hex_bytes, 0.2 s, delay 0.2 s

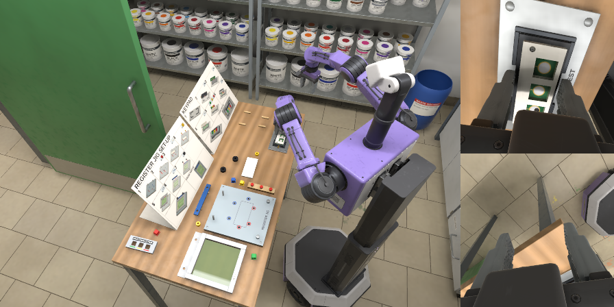R 378 1189 1410, 0 100 0, 70 0 -72, 62. L 222 1289 1169, 0 100 0, 95 0 -32, 52. Base. Camera 1321, -3 78 63, 100 4 0

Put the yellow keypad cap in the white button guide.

8008008008008008005715B574576E8068019E8822800800800
